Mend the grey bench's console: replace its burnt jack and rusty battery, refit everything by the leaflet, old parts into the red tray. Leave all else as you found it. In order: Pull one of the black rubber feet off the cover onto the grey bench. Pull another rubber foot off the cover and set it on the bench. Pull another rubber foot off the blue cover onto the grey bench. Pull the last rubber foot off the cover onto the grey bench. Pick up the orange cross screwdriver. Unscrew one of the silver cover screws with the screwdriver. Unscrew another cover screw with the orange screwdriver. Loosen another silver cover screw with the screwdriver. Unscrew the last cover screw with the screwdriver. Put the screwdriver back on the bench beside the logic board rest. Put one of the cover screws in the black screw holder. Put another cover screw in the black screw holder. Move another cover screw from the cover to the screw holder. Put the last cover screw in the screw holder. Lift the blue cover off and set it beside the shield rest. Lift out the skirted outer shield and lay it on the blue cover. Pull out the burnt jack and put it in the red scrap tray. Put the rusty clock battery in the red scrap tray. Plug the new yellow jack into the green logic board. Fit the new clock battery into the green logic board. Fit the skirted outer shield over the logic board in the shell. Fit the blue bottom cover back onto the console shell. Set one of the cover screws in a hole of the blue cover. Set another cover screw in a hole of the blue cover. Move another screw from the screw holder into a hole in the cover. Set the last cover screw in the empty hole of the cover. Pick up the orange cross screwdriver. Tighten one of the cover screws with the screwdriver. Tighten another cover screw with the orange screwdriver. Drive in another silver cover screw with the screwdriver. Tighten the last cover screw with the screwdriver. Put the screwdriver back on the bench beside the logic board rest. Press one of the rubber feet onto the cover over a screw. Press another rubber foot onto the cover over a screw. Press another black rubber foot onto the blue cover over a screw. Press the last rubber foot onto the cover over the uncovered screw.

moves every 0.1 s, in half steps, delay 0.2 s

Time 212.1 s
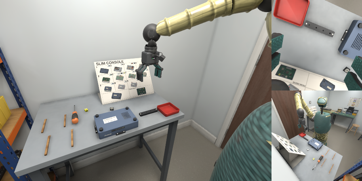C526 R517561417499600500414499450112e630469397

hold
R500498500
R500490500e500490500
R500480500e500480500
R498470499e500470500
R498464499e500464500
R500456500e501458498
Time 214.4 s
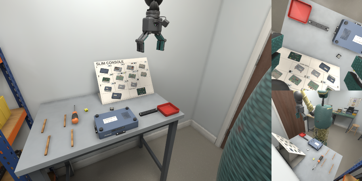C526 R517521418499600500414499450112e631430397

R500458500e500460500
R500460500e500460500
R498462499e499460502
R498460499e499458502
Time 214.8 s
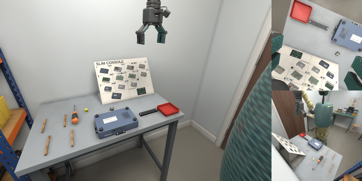C526 R517513417499600500414499450112e631421397

R500458500e500456500
R500458500e500458500
R500464500e499460502
R500474500e497464503
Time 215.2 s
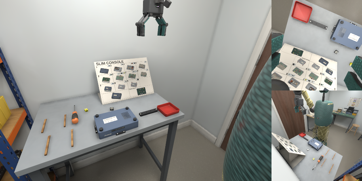C526 R517504418499600500414499450112e631412397

R500484500e497476503
R498492499
hold
hold
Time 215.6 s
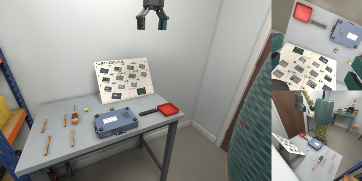C526 R517499418499600500414499450112e630406398

hold
hold
hold
B500500495
B500500486
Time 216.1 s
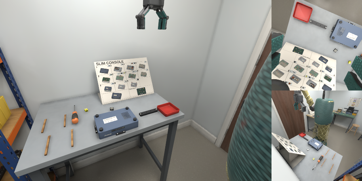C526 R517499417499600500414499450112e630407397

B500500475
R504498501 B500500465
R504498501 B500500455
B500500446
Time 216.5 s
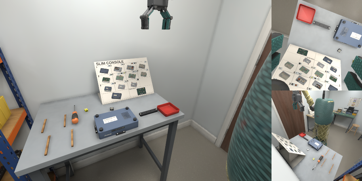C526 R526499423499600500410499456112e638407395

B500500438
R503498499 B500500432
B500500426
B500500422
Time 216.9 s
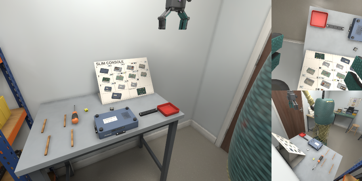C526 R553499434499600500404499472112e658407387

B500500420
B500500420
B500500421
B500500423
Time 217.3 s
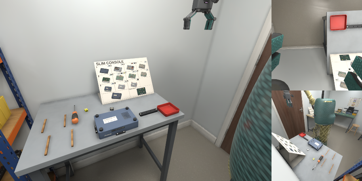C526 R591499441499600500400499496112e681407370

B500500426
B500500432
R498500500 B500500439
B500500447
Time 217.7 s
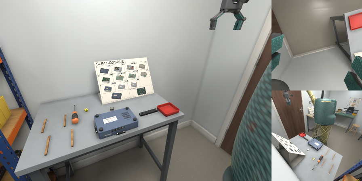C526 R626499439499600500402499518112e699407350

R496500500 B500500455
B500500465
B500500475
R496500503 B500500487
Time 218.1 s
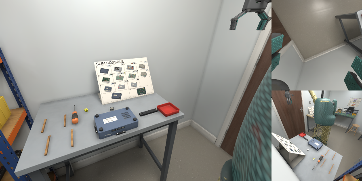C526 R647499434499600500405499531112e707407336

R494500503 B498500496
B489500500
B477500500
B465500500
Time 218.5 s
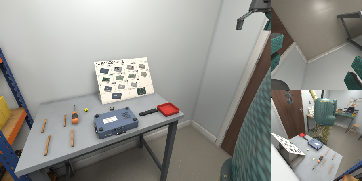C526 R650499433499600500406499533112e708407333

B454500500
B445500501
B440500501
B437500500
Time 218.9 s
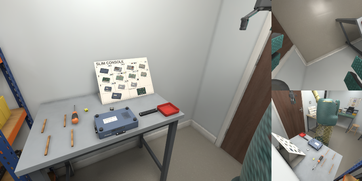C526 R643499414499600500406499533112e701407314

B436500500
B439500500
B444500500
B453500500
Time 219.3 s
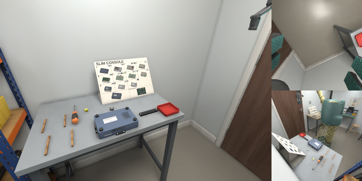C526 R634499388499600501406499533112e692406289

B463500500
B475500499
B488500500
B497500503
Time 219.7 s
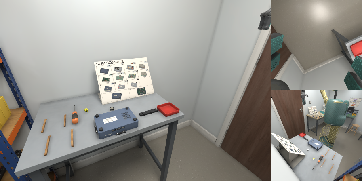C526 R628498372499600501406499533112e686406273

B500500510
B501500518
B501500527
B500500535
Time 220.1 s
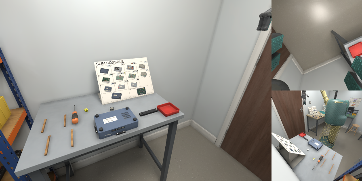C526 R625499374499600500405499531112e685407276

B500500543
R496500502 B500500550
R496500500 B500500556
B500500562
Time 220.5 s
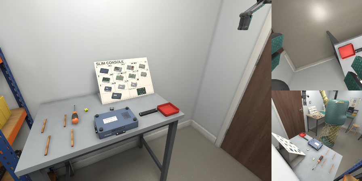C526 R605499378499600500402499519112e677406288

R498500500 B501500567
B500500573
B500500577
B500500580
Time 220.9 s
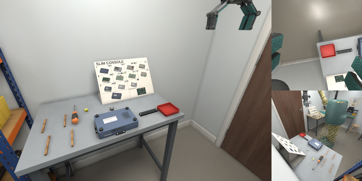C526 R573499380499600500400499499112e662406306

R497498497 B500500581
B500500583
B500500584
B500500583
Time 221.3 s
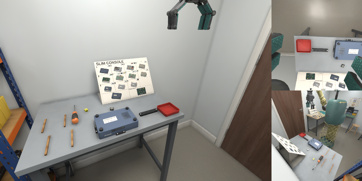C526 R535499374499600500403499475112e638406324

B500500581
B500500579
B500500577
B500500573
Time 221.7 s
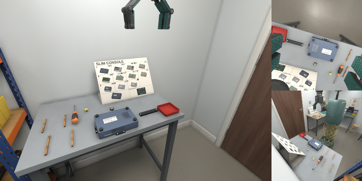C526 R499499358499600500412499452112e611406335

B500500568
B500500563
B500500557
R501500502 B500500551
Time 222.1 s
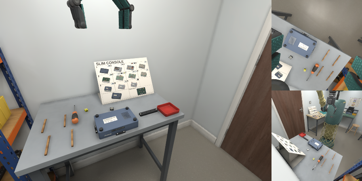C526 R472499339500600500424499435112e587406339

B500500543
R503500500 B500500536
B500500528
B500500520
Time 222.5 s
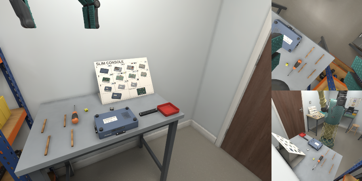C526 R457499324500600500433499425112e571406340

R501498502 B500500511
hold
hold
hold
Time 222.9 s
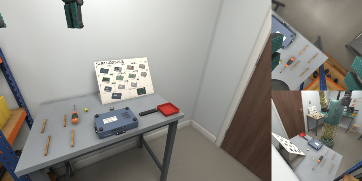C526 R454499319499600500437499423112e567406339

hold
hold
E495500
E473499
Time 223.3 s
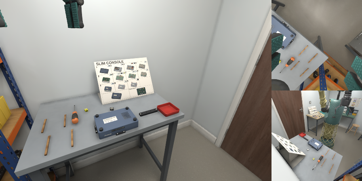C526 R454499319499600500436499423112e567406339

E442499
E412498
E396498
E401498
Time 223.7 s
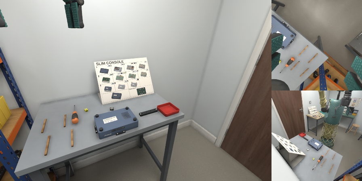C526 R454499319499600500436499423112e567406339

E426498
hold
hold
hold
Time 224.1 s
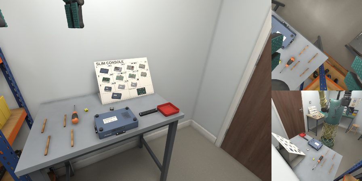C526 R454499319499600500436499423112e567406339

hold
hold
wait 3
R497502496497500501500
R496506491495498502500
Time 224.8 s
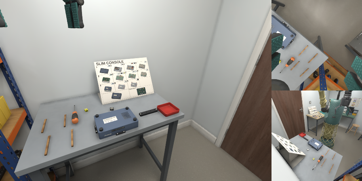C526 R454499319499600500436499423112e567406339

R493510483489496503500e499506511
R490512476484494505500e498508512
R486514470480492508500e497514519
R482518466476492510500e498518526
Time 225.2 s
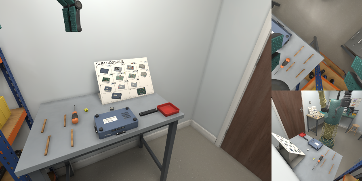C526 R452501316497600492439492421112e567408342

R480518460473492513500e497522532
R478516457469492515500e496526537
R473514452466492518500e495530540
R469512452463494519500e494534545
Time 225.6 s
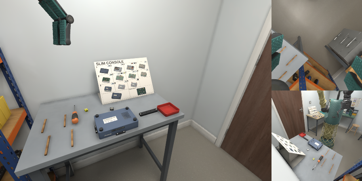C526 R448504308490596473445472421112e566412347

R465506454461498522500e495538547
R462502457459500526500e498544551
R458496464460504529500e497548553
R453494473462508529500e499552554
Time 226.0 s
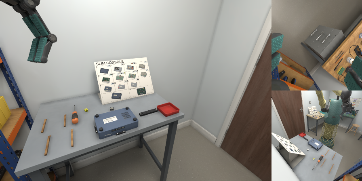C526 R442506299479584451453447430112e564417354

R452492484462512529500e500554556
R450494496464518529500e503560558
R449496511467526528500e503562558
R449502527471530525500e506566557
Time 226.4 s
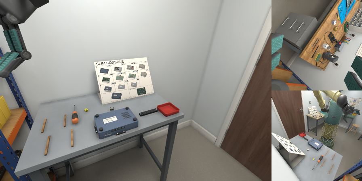C526 R431504294457558431464419454112e563430367

R451510542475534521500e508570557
R454524557480540517500e511574556
R461538570484542512500e514574555
R472554578489544503500e515576553
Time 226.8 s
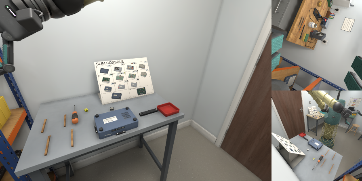C526 R420507303433538436469408478112e564444378

R484570585494544494500e518578551
R497588587496542486500e520578547
R510602583499538481500e520576543
R528628583503538470500e524584544
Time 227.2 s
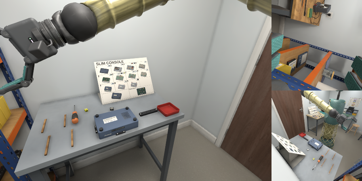C526 R416520319417536456463407494112e567459388

R544634575505532464500e524584540
R550622563509524462500e519566528
R551608554517516459500e510550519
R544584546523508460500e499536511
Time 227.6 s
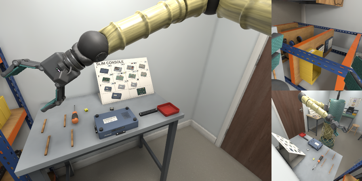C526 R424547336421557477441419502112e572475396

R537566542524502463500e491524504
R533552540526498464500e486516501
R533542536524494463500e482512500
R537536529521492464500e482514500
